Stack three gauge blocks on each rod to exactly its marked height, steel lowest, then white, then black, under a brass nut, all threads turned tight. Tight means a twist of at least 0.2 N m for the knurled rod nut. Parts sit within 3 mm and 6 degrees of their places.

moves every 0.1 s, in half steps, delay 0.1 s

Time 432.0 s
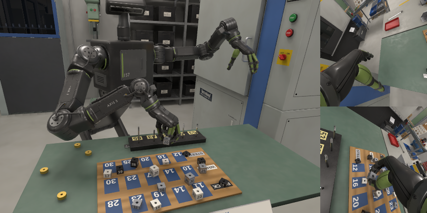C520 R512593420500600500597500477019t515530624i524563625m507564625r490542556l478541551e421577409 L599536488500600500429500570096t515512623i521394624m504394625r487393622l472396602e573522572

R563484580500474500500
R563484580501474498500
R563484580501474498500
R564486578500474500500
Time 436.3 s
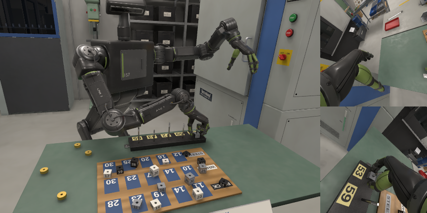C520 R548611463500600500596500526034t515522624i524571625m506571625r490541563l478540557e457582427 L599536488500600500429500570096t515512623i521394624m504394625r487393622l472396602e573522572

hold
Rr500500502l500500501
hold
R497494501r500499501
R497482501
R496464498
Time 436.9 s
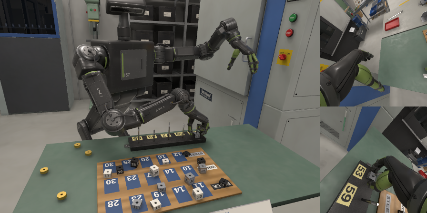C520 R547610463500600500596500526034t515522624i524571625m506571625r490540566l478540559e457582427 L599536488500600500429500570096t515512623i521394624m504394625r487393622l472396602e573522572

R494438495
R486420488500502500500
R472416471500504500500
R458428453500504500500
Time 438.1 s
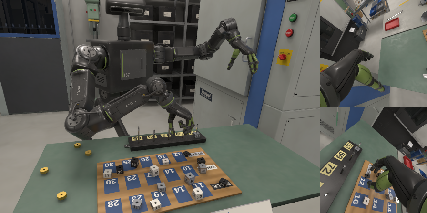C520 R520595428500600500598500518034t515522624i524571625m506571625r490540566l478540559e428576409 L599536488500600500429500570096t515512623i521394624m504394625r487393622l472396602e572523573

R445550435500504500500
R453550441500504500500
R467542459500504500500
R481530480
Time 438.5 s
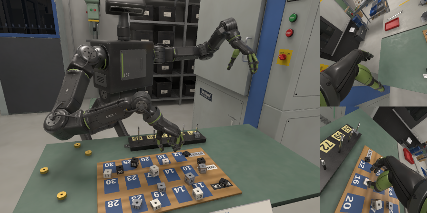C520 R510606416500600500599500515034t515522624i524571625m506571625r490540566l478540559e414577409 L598536488500600500429500570096t515512623i521394624m504394625r487393622l472396602e572523573

R493516492
hold
hold
hold
hold
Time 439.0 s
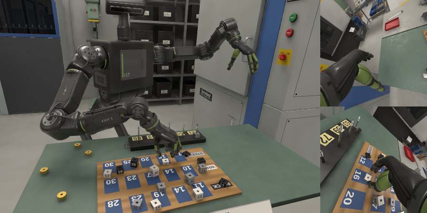C520 R509608415500600500599500515034t515522624i524571625m506571625r490540566l478540559e413577409 L599536488500600500429500570096t515512623i521394624m504394625r487393622l472396602e572523573

hold
R499498502
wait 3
R497506501
R497516501
R497524501
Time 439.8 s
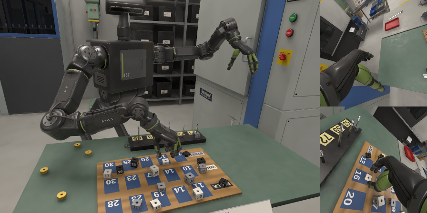C520 R509609415500600500599500515034t515522624i524571625m506571625r490540566l478540559e413577409 L599536488500600500429500570096t515512623i521394624m504394625r487393622l472396602e572523573

R496526503t500505500i500495500m500494500
R497522501t500510500m500490500
R498516499i500495500m500495500
R498508499t500504500i500495500m500495500
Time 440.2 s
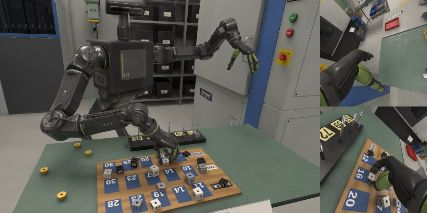C520 R509615415500600500599500515022t515528624i524566625m506565625r490540566l478540559e412579411 L599536488500600500429500570096t515512623i521394624m504394625r487393622l472396602e572523573

Rt500498500i500495500m500501500
Rt501506498i500498499m500496498
Rt501513496i499495498m500493497r500500497l501500498
Rt502520494i499493497m499491496
Rm499492497l501501497
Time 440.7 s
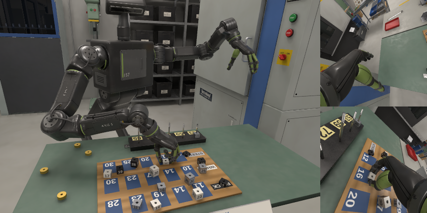C520 R509615415500600500599500515020t515528624i524564625m506564625r490540565l478540559e412579411 L599536488500600500429500570096t515512623i521394624m504394625r487393622l472396602e573523572

R499498502r500500497
R501488503l500500498
R503472508t501517495r500500497l500500498
R517454524r500500497l500500498
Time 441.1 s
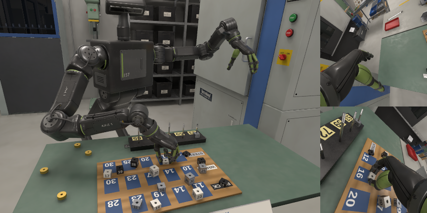C520 R509615415500600500599500515019t515530624i524564625m506564625r491540561l479540556e412579411 L599536488500600500429500570096t515512623i521394624m504394625r487393622l472396602e573523572

R533446543500498500500
R544446560500496500500r500501497l500501498
R552452568500494500500
R556456572500494500500
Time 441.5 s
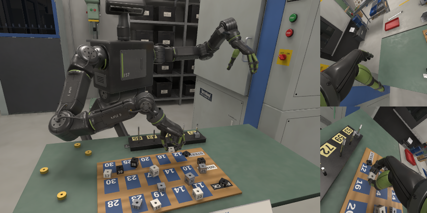C520 R516604423500600500599500516019t515530624i524564625m506564625r491540559l479541553e421579410 L598536488500600500429500570096t515512623i521394624m504394625r487393622l472396602e572523573

R556460572500494500500r499501499l500501498
R555462574500494500500
R555464574500494500500
R558468573r500502499
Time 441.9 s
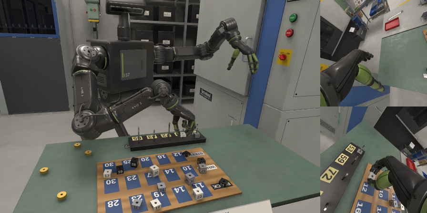C520 R528596439500600500598500521019t515530624i524564625m506564625r490541557l478542551e440578413 L599536488500600500429500570096t515512623i521394624m504394625r487393622l472396602e572523573

R558474573501496498500
R556480572501494498500
R552486568500494500500
R535496551
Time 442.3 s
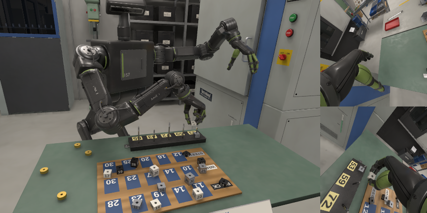C520 R542590455500600500597500525019t515530624i524564625m506564625r490543556l478542551e457576420 L599536488500600500429500570096t515512623i521394624m504394625r487393622l472396602e573522572

R519506529501498498500
R508506511
hold
hold
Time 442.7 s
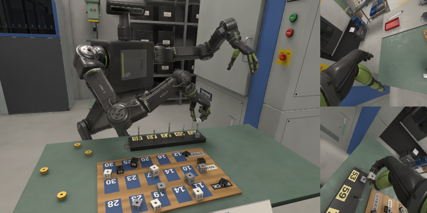C520 R548591463500600500596500526019t515530624i524564625m506564625r490543556l478542551e464575425 L599536488500600500429500570096t515512623i521394624m504394625r487393622l472396602e573522572

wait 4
R496498498
hold
R496498500
hold
hold
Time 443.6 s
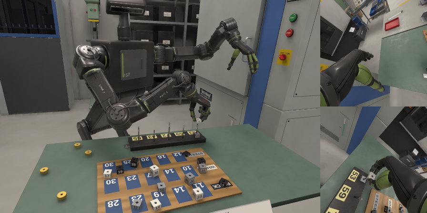C520 R547591463500600500596500526019t515530624i524564625m506564625r490543556l478542551e463575425 L599536488500600500429500570096t515512623i521394624m504394625r487393622l472396602e573522572

R497506501500494500500
R497514501500490500500
R498516499500492500500
R498514499
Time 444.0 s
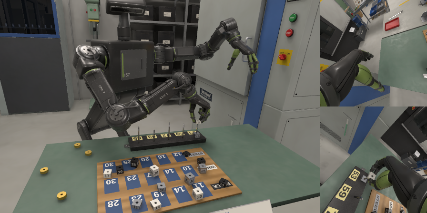C520 R547594463500600500595500531019t515530624i524564625m506564625r490543556l478542551e463576424 L599536488500600500429500570096t515512623i521394624m504394625r487393622l472396602e573522572

R497520501
R497530501
R498542499
R498548499t500517495m500492497
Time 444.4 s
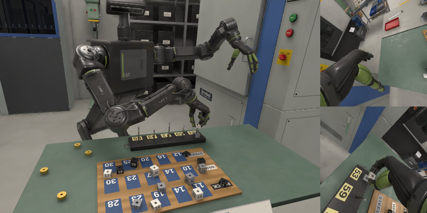C520 R547599463500600500595500532019t515530624i524564625m506564625r490543556l478542551e461578425 L599536488500600500429500570096t515512623i521394624m504394625r487393622l472396602e573522572

R498536499
R497522501t500513496i499494498m500494498
R498508499t500504499i500498500m500498499
Rt501499500i500501500m500501500
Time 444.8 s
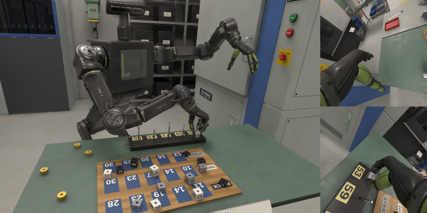C520 R547607463500600500595500532019t514530624i524564625m506564625r490543556l478542551e459581426 L599536488500600500429500570096t515512623i521394624m504394625r487393622l472396602e573522572

Rt501497500i500504500m500503500
Rt501495500i500505500m500505500
Rt500494500i500507500m500506500r500498504l500498504
Ri500503500r500499504l500499503
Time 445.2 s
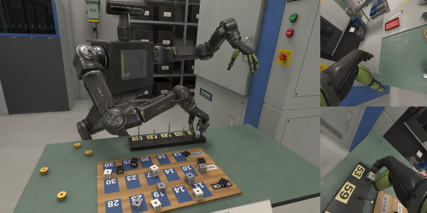C520 R547607463500600500595500532027t515526624i524568625m506568625r490543556l478542551e458581426 L599536488500600500429500570096t515512623i521394624m504394625r487393622l472396602e573522572

Rt500498500r500498507l501498506
Rl500499503
Rr500500504l500500503
Rr500500502l500500502
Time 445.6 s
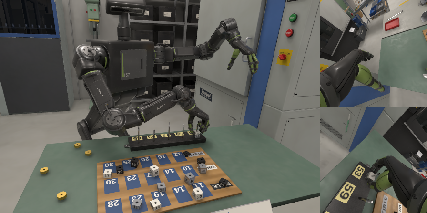C520 R547607463500600500595500532033t515522624i524571625m506571625r490541563l478540556e458581426 L599536488500600500429500570096t515512623i521394624m504394625r487393622l472396602e573522572

R497496501i500501500r500500502
hold
Rr500500502l500500501
hold
R498496499
R497480501
R496462498l501499501
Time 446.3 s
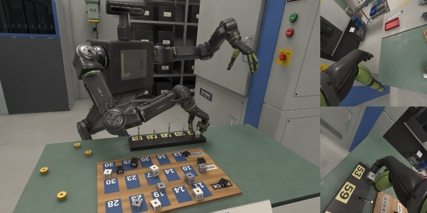C520 R547606463500600500595500532034t515523624i524572625m506571625r490541566l478540559e459581426 L599536488500600500429500570096t515512623i521394624m504394625r487393622l472396602e573522572

R497438492
R496424480
R492440452500502500500
R490470421500504500500
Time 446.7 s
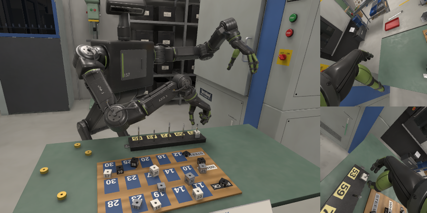C520 R547592457500600500595500531034t515523624i524572625m506571625r490541566l479539560e461575422 L599536488500600500429500570096t515512623i521394624m504394625r487393622l472396602e573522572

R489498403500506500500
R489518395500506500500
R488530396500506500500
R489536399500506500500
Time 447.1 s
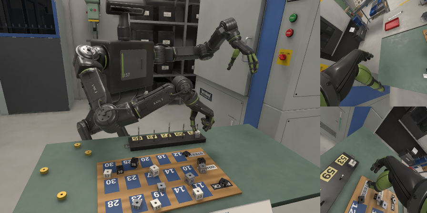C520 R545594438500600500596500527034t515523624i524572625m506571625r490541566l479539560e456573417 L599536488500600500429500570096t515512623i521394624m504394625r487393622l472396602e573522572

R490540402500506500500
R491540409500506500500
R492532429498504499500
R495520455499502497500
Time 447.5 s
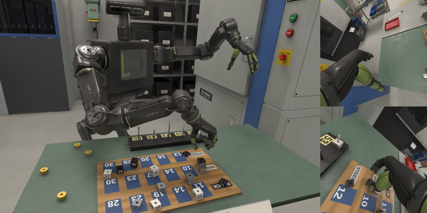C520 R544604416499600500597501523034t515523624i524572625m506571625r490541566l479539560e449573412 L599536488500600500429500570096t515512623i521394624m504394625r487393622l472396602e572523573

R495508478
R496500494500502500500
hold
hold
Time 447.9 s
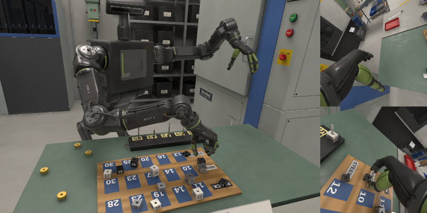C520 R543605413500600500598500522034t515523624i524572625m506571625r490541566l479539560e448573412 L599536488500600500429500570096t515512623i521394624m504394625r487393622l472396602e572523573

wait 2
R497508501
R498520499
R498528499
R498526499t500505500i500496500m500495500
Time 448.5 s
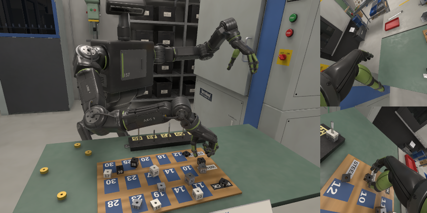C520 R544608413500600500598500522034t515523624i524572625m506571625r490541566l479539560e448574413 L599536488500600500429500570096t515512623i521394624m504394625r487393622l472396602e572523573

R498524499t500501500i500500501m500499500
R498520499t500507499i499498500m500497499r500500498l500500499
R497510501t500503500i500496500m500495500r500499500l500501500
Ri500495500m500496500l500500501
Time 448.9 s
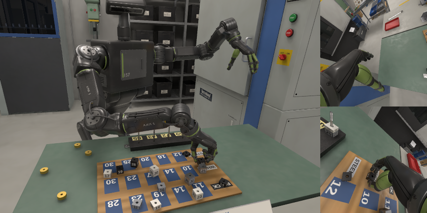C520 R544613413500600500598500522029t515525624i524570625m506569625r490541566l479539559e447576414 L599536488500600500429500570096t515512623i521394624m504394625r487393622l472396602e572523573

Rt500502501m500496501l500500501
Rt500503500i500496500m500501500
Rt500499500m500499500
R498498499500498500500t500506498i499497499m500496498r500501499l500500499
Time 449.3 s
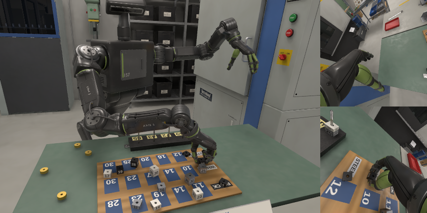C520 R544613413500600500598500522022t515528625i524565626m506566625r490540566l479539560e447576414 L599536488500600500429500570096t515512623i521394624m504394625r487393622l472396602e572523573

Rt501513496i499494498m500493497r500500497l501500497
Rt502519495i499493498m500492497
R497494501t502517495i499493498r500500497
R496482503t501517495i499492498m499492498r500500497l501500497
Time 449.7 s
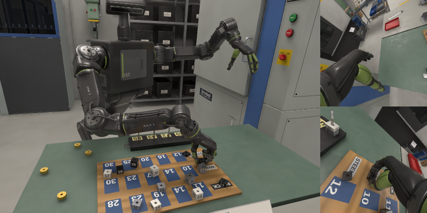C520 R544614413500600500597500523019t515530624i523564625m506564625r490540564l479539558e447576414 L599536488500600500429500570096t515512623i521394624m504394625r487393622l472396602e572523573

R498468508m499491497r500500497
R499452529r500500497
R500440554r500500497l500500498
R502440572500498500500
